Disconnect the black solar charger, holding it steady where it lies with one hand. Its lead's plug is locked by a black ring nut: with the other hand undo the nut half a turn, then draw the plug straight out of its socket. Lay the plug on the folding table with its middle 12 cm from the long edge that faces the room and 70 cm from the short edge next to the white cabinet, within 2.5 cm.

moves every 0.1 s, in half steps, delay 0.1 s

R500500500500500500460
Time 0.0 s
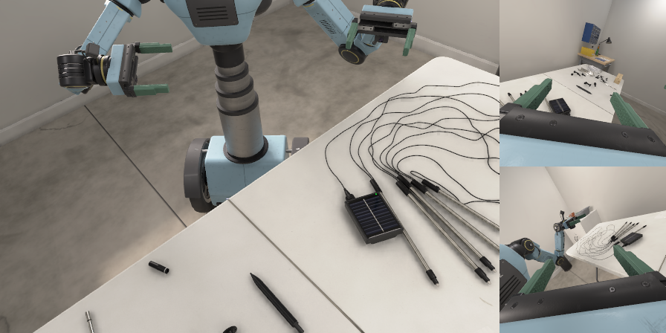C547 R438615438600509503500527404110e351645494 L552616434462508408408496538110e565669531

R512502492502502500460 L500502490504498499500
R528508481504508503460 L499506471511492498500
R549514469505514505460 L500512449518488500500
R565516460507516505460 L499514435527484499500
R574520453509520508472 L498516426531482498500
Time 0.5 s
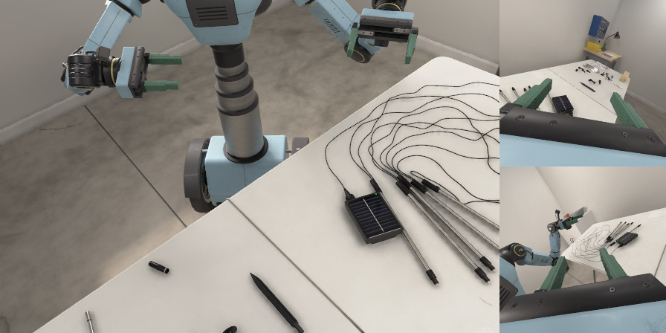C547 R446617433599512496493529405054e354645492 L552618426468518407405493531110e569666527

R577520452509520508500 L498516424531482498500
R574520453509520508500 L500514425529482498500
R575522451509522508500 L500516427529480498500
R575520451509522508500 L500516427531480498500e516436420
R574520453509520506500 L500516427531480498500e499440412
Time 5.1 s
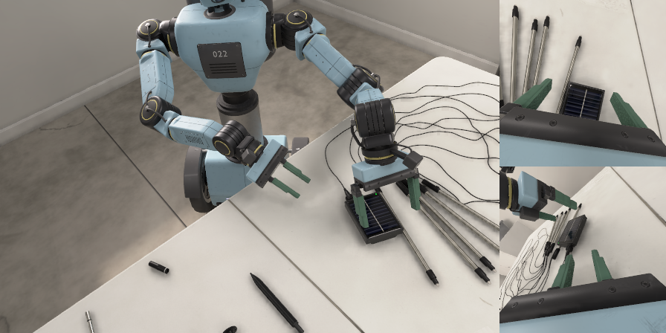C547 R509679394577538450437542435034e409672469 L551676366515587452404500471110e552660459

hold
hold
L493508503500502500500
L487518506
L484530507500502500500
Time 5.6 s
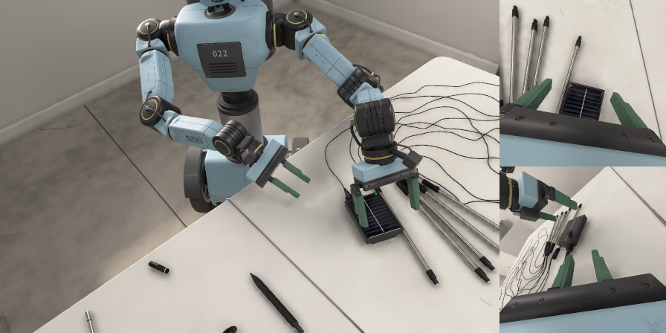C547 R509679394577538450437542435034e409672469 L550676366514587452404500471110e552661459

L485536505500504500500
L489538502
L494534499500504500500
L498526498
L500516498
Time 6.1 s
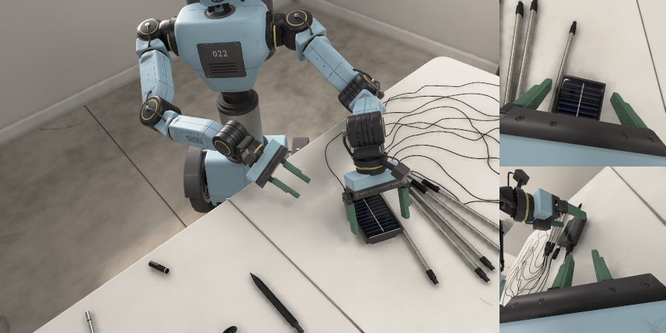C547 R509680394577538450437542435034e409672469 L547685367513586452403500474110e554667461

L500508498
hold
hold
L500500500500500500465
hold
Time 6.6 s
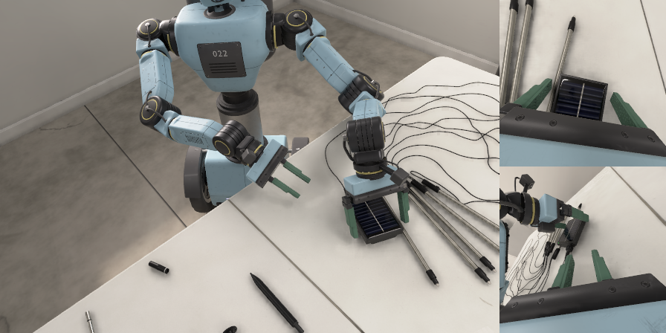C547 R509680394577538450437542435034e409672469 L547687367513587452403500475110e554668461

hold
hold
hold
hold
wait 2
L497498504500492500500
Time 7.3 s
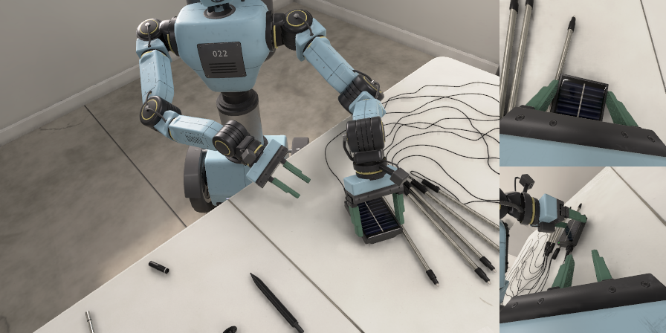C547 R509680394577538450437542435034e409672469 L547687367513587452403500475087e554668461

L492498509500482500500
R505504497500502500500 L485498513500474500500
R509508494 L484498519500468500500e498494498
R516514491500504500500 L484498521502464500500e500484498
R519516487 L487498524502464500500e497482493
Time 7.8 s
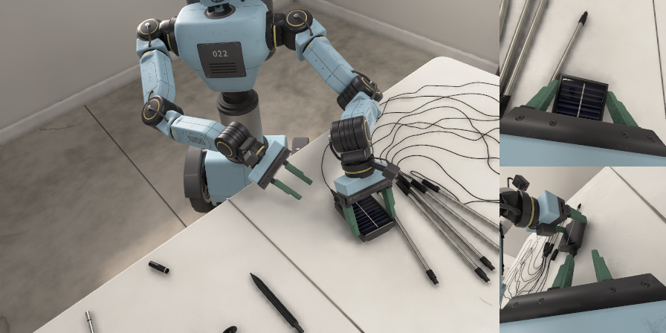C547 R510681393577538449436542436034e411672469 L544687370523586455411500454087e553668461

R519516487500504500500 L488500522500468502500e497490495
R516512489500504500500 L492502521500472502500e500490498
R512508492 L495502515502480500500e500488498
R507506493 L498500510502488500500e500490498
R503504496 L499500506500494500500e500496498
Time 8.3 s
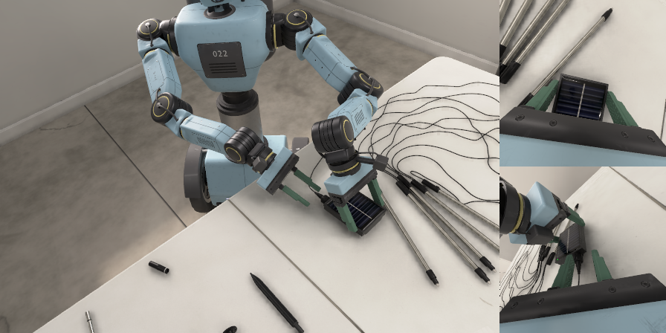C547 R515684390575538446434542438034e418671470 L542687375534587463426500433087e553664460

hold
hold
hold
R508500502500500500495
R518500501
R528506503
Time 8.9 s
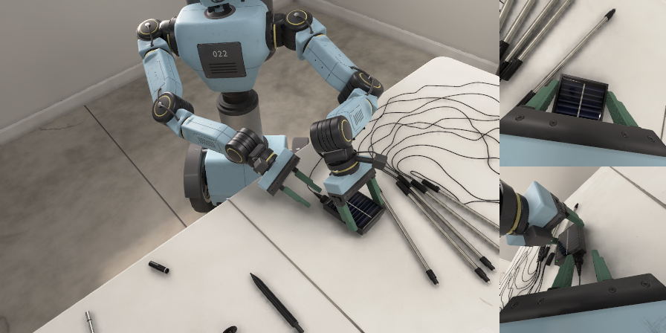C547 R515684390575538446434542438029e420671470 L542687376534586463427500432087e553664460

R530514504
R522516502
R512510500
R504504501
hold
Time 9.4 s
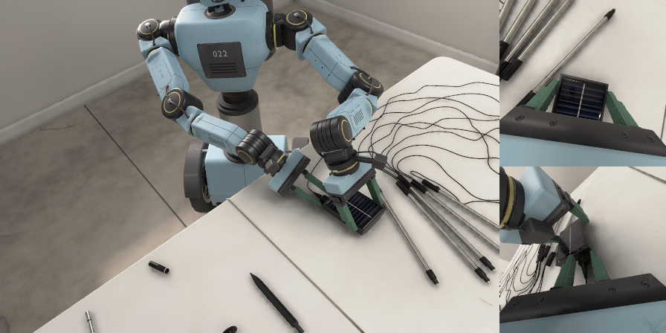C547 R521687391575538446434542438029e426670472 L542687376534586463427500432087e553664460

R500502500
R500502500500500500485
hold
hold
hold
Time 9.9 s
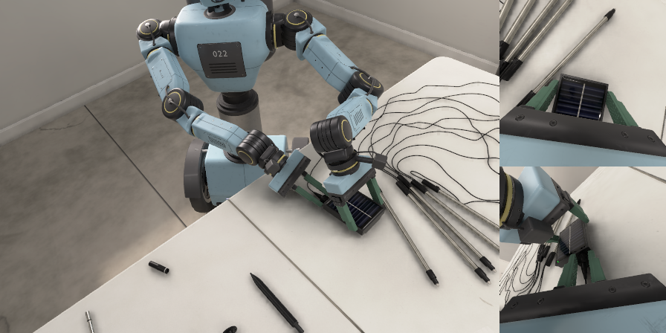C547 R521687391575538446434542438021e426670472 L542687376534586463427500432087e553664460

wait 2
R500500500495500507490
R502500500487500516500
R502500502479500522500
R502500502474500528500
R502498502477500526500
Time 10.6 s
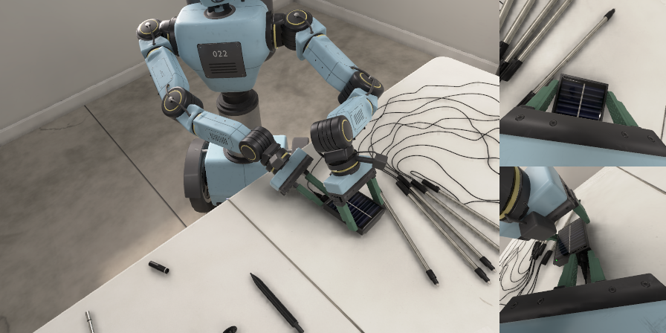C547 R522687391571540442430529435021e427669472 L542687376534586463426500432087e553664460

R502498502479500522500
R502500500485498515500
R502500500492498509510
R502500500497500504508
hold
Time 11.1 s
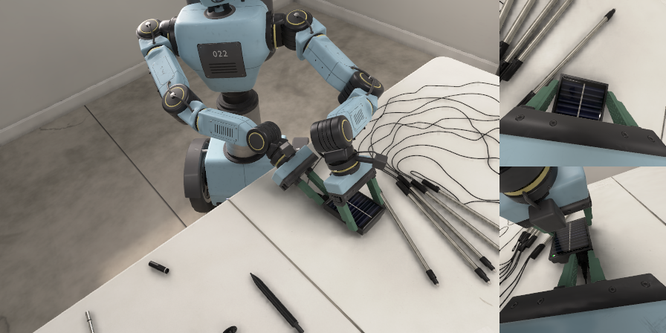C547 R522687391564542435427505431021e427667472 L542687376534586463427500432087e553664460

hold
R498500500500500498500
R498500500505500493500
R498500500513500486500
R498500498521500478500
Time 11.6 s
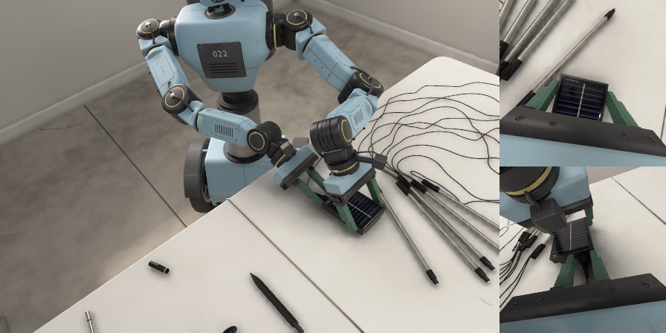C547 R522687391564542436427507432029e427667472 L542687376534586463427500432087e553664460

R498500498526500472500
R498502500526500472500
R498502500521500476500
R498500498513500484500
R500500500508500491484
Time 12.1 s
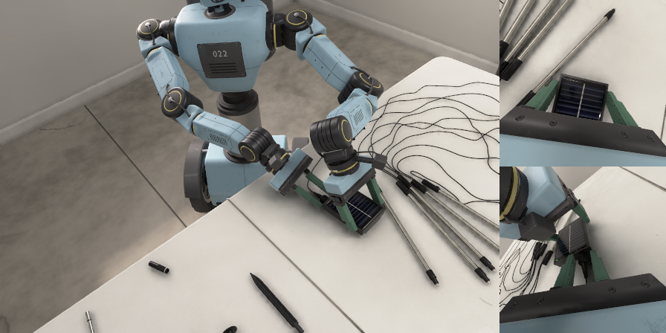C547 R522687391574539445432537436029e426669472 L542687376534586463427500432087e553664460

R500502500505500497500
hold
hold
hold
R502500500493500507500
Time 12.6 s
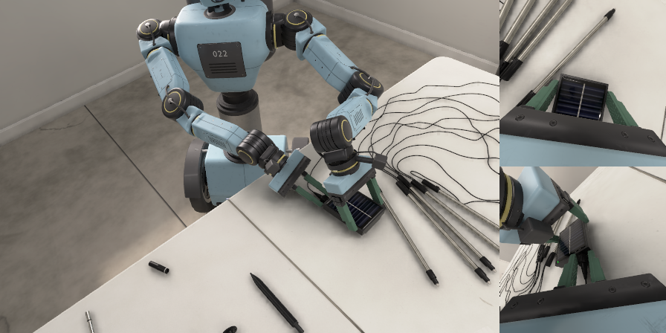C547 R521687391575538446434542438021e426670472 L542687376534586463427500432087e553664460

R502500502487500516500
R502500502479500522500
R502500502474498528500
R502498502476498528500
R502498502479500522500
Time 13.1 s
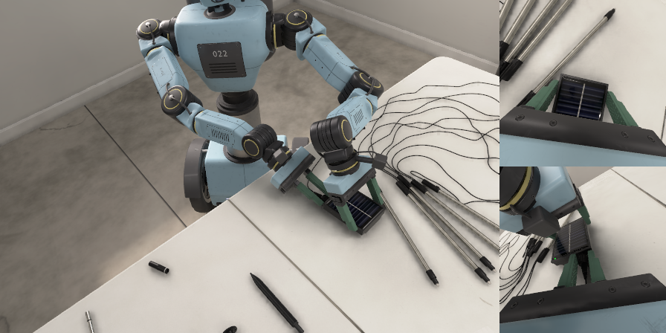C547 R522687391568542439428518433021e427668472 L542687376534586463427500432087e553664460

R502500502485500513500
R502500500492498509510
R502500500497498504508
hold
hold
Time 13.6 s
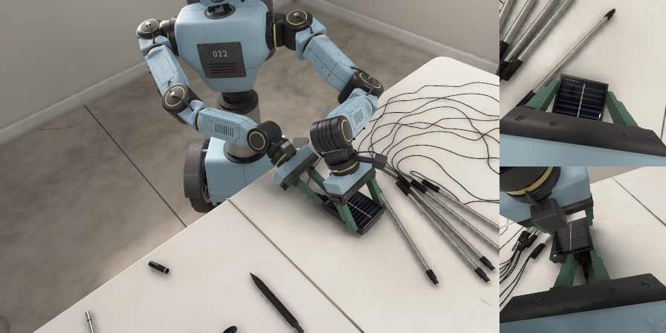C547 R522687391564542436428504431029e428666472 L542687376534586463427500432087e553664460

hold
R500500500505500493500
R498500500513500484500
R496500497521500478500
R498500498525500474500
R500500500525500474500
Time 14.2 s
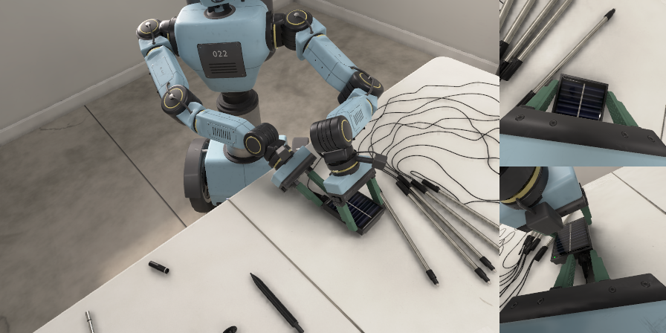C547 R522687391568541439429518432029e427667472 L542687376534586463427500432087e553664460

R498500500521500476500
R498500500513500484500
R498502500508500491484
R502502500
hold
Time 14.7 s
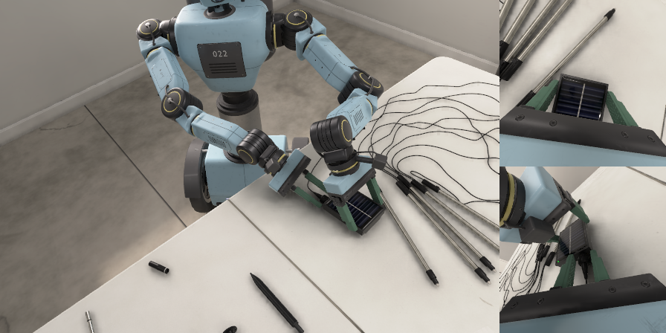C547 R521687391575538446434542437025e426669472 L542687376534586463427500432087e553664460

hold
hold
R502500500495500507500
R502500500487500516490
R502498502479500522500
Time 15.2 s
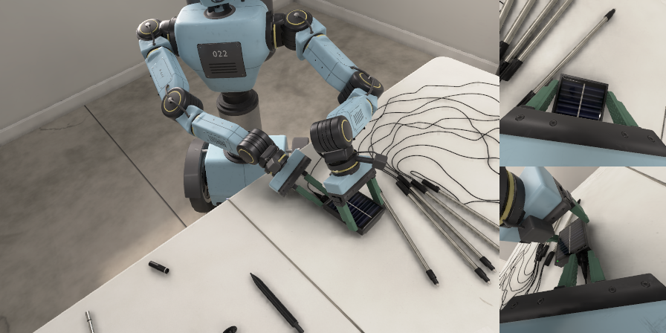C547 R521687391574539445433538436020e426669472 L542687376534586463427500432087e553664460

R502498502475500526500
R504498501475500526500 L500500500
R504498501479500522500
R502498502485500515500
R502500502490498508510
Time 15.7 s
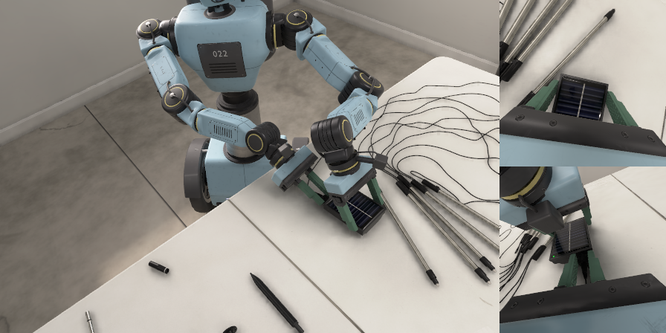C547 R522687391564542436427508432020e427666472 L542687376534587463426500432087e553664460

R502500500497498504508
hold
hold
hold
R498500500505500493500
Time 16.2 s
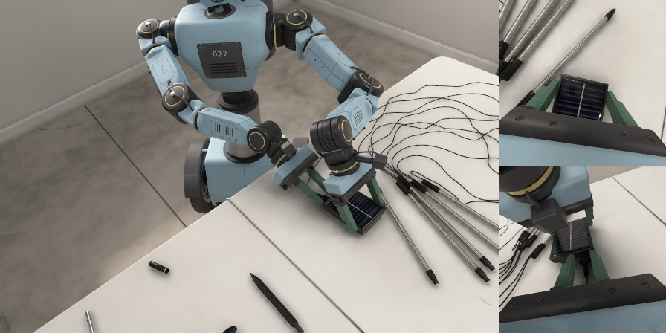C547 R522687391564543436428505431028e428666472 L542687376534586463427500432087e553664460

R498500500513500484500
R498502498521500478500
R498500498525500474500
R498500500525500474500
R498500500521500476500
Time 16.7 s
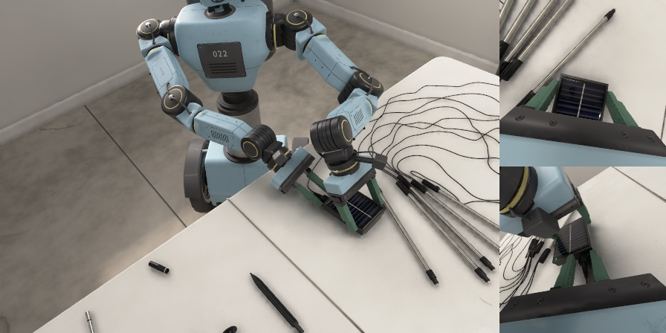C547 R522687391571541443430529434028e427667472 L542687376534586463427500432087e553664460

R498500498514500482500
R498500498508500491485
hold
R502502502
hold
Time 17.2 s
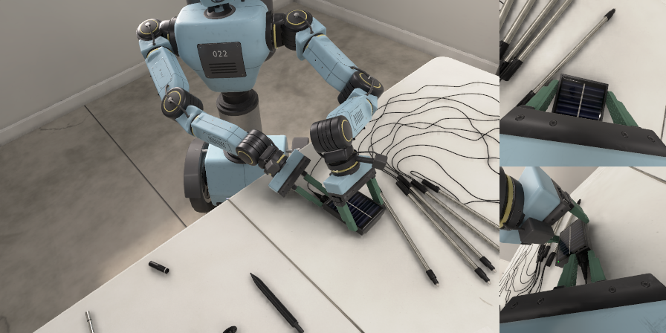C547 R521687390575538446434542438021e426669472 L542687376534586463427500432087e553664460

hold
R502502500495500507500
R502500500487500516490
R502500502479500522500
R502500502475500526500
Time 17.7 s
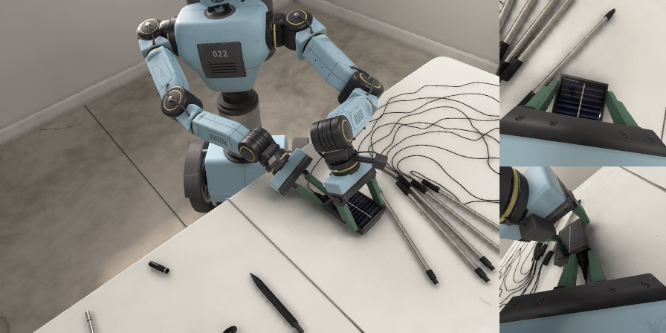C547 R522687391572540443431532435021e426668472 L542687376534586463426500432087e553664460

R502500502477500526500
R502500502479500524500
R502500502485500515500
R502500500492498509500
hold
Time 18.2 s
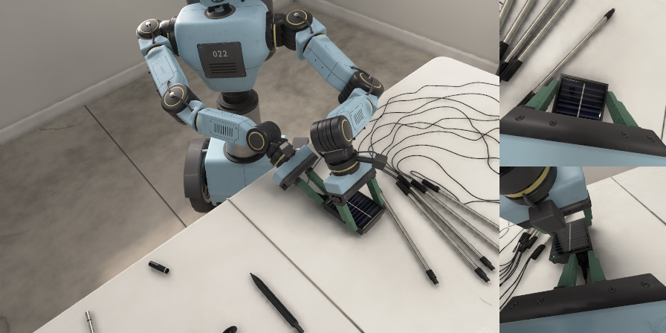C547 R522687391564542435427506432021e427666472 L542687376534586463426500433087e553664460

hold
R502502502500500500500
hold
hold
hold
R502502500500500500510
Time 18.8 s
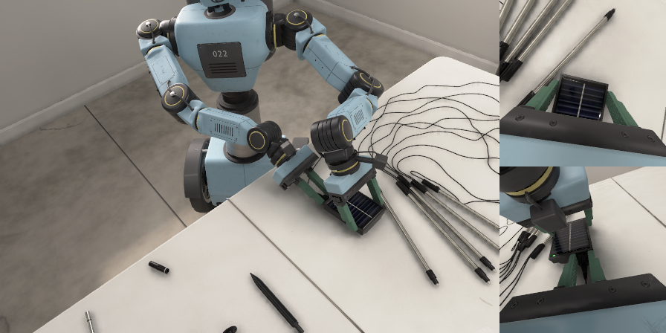C547 R522687391563542435427504432021e427666472 L542687376534586463426500432087e553664460

R502502500500500500508
hold
R498500500
R498498500502500498500
R498500500507500493500
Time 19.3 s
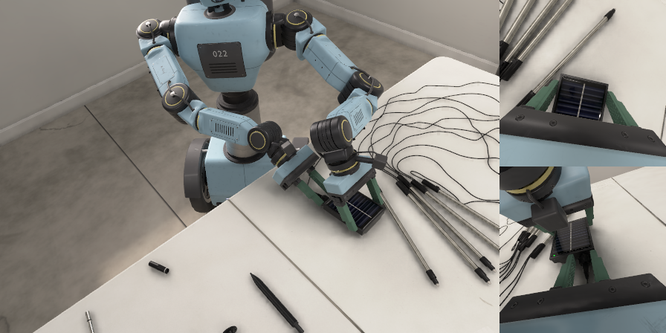C547 R522687391563542435427504432029e427666472 L542687376534586463427500432087e553664460

R498500498513500486500
R498500498521500478500
R498500498526500472500
R496500497524500472500
R498500500521500476500
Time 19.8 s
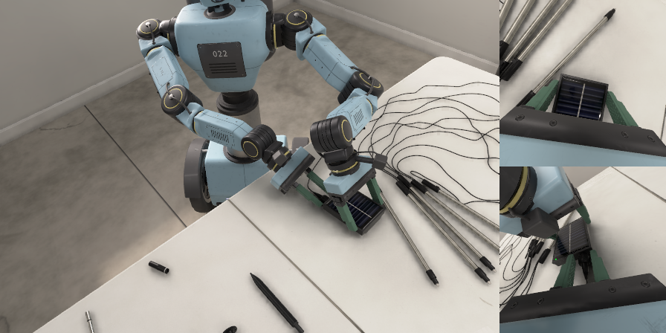C547 R522687391571541442430529434029e427667472 L542687376534586463427500432087e553664460

R500500500515500485500
R500500500508500491484
hold
hold
hold
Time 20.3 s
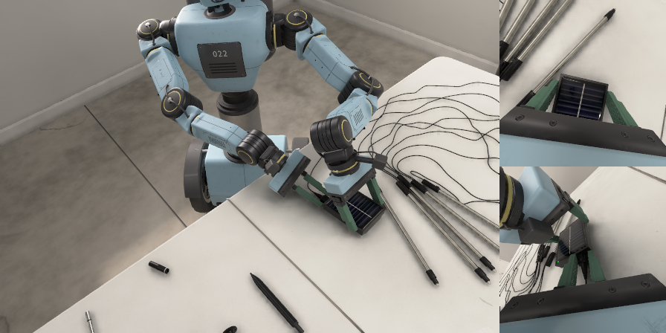C547 R521687391575538446434542438021e426669472 L542687376534586463427500432087e553664460

hold
R502500500495500507500
R502500502487500516490
R502500502479500522500
R502500502474498528500e499482496
R502500502475498526500
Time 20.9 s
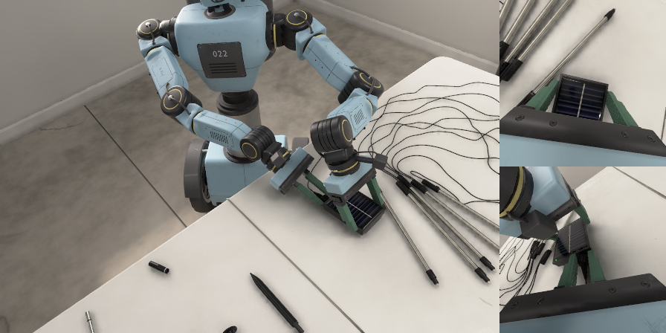C547 R522687391570541441429526434020e426668472 L542687376534586463426500432087e553664460

R502500502479500522500
R502500502487500516500
R502500502492498509510
R502500500497498504508
hold
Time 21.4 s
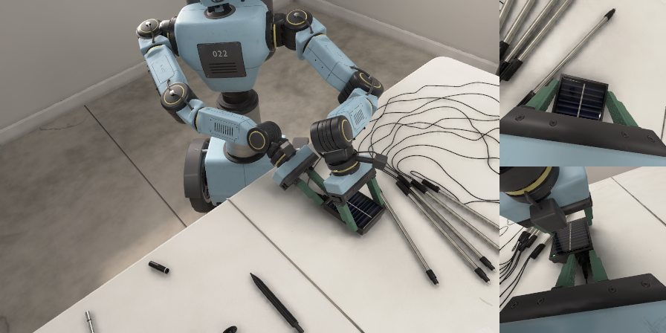C547 R522687391564542435427504431030e427665471 L542687376534586463427500432087e553664460

R500500500500500500500
R498500500500500498500
R498500500505500493500
R498500500513500486500
R498500498521500478500
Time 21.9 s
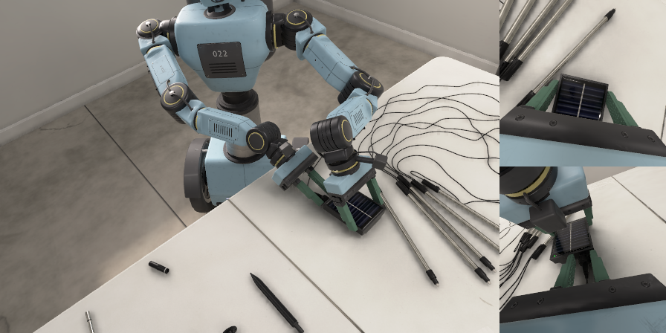C547 R522687391565542437428509431028e427665471 L542687376534586463427500432087e553664460

R498500498526500472500
R498502500526500472500
R498502500521500478500
R500500498513500484500
R500500500508500491485
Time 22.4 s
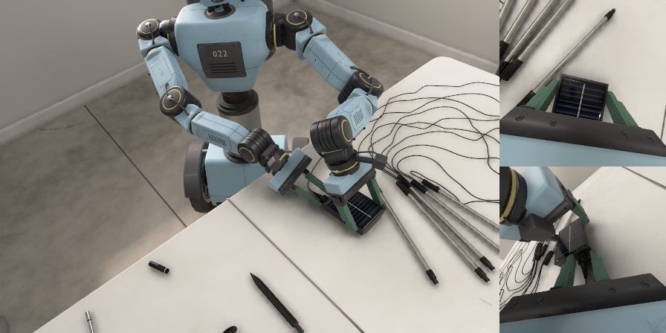C547 R521687391574539445433539437028e426668472 L542687376534586463427500432087e553664460

R500500500505500497500
hold
R502500500
hold
R502500500493500507500
R502500500485500513490
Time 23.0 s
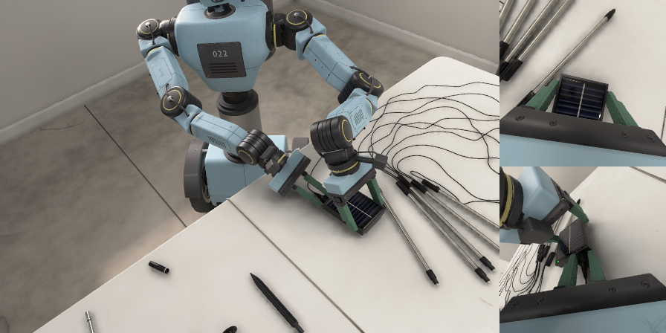C547 R521687391575539446434542438021e426668472 L542687376534586463427500432087e553664460

R502498502479500522500
R502498502476500528500
R504498503475500526500
R504500501477498522500 L500500500500498500500
R502500500485498515500
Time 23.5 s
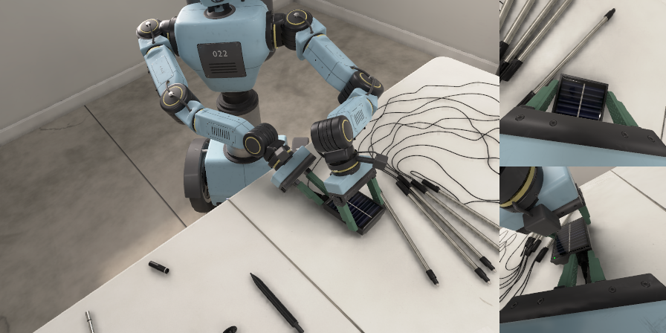C547 R522687391566542438428515433021e426665471 L542687376534587463426500432087e553664460

R502498502492500509510 L498500500
R502500502497500504508
hold
hold
R498500498500500498500
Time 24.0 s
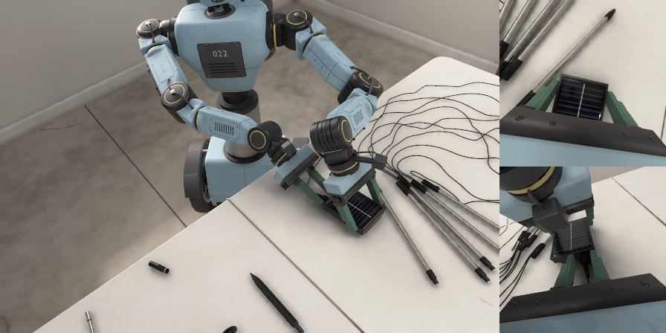C547 R522687391563542435427504431029e427665472 L542687376534586463427500432087e553664460

R498500498507500493500
R498500500515500487500
R498500500521500478500
R496502497524500472500
R498502498524500472500
